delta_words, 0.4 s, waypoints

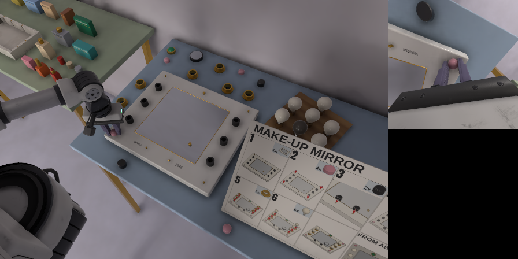R -313 743 493, 0 100 1, -100 0 -6, 23. Base. Camera 787, -5 83 55, 100 6 0

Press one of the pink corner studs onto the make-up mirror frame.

R up 1 tipaway 0 open 21 B500500500
